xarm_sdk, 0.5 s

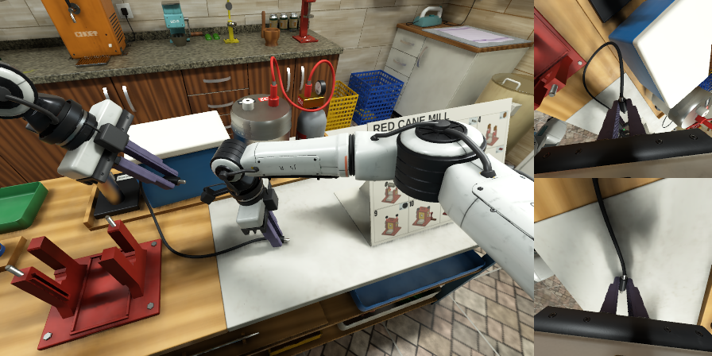R 461 -58 15, -6 -33 -94, 98 -19 0, 17. L 514 168 189, 23 -47 -85, 92 -19 36, 17. Base. Head -5 44. Camera 152 -7 526, 72 -6 -70, -9 -100 0
right.set_servo_cartesian([461.0, -57.8, 15.5, 180.0, 19.9, 79.2])
right.set_gripper_position(110)
left.set_servo_cartesian([514.0, 168.0, 188.8, 157.3, 22.7, 69.2])
left.set_gripper_position(110)
base.move(0.0, 0.0, 0.0)
head.move(-5.0, 44.1)

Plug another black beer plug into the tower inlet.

right.set_servo_cartesian([461.3, -57.7, 60.7, 180.0, 19.9, 79.2])
right.set_gripper_position(0)
left.set_servo_cartesian([513.9, 168.0, 188.9, 157.3, 22.6, 69.2])
left.set_gripper_position(0)
head.move(-4.9, 44.1)
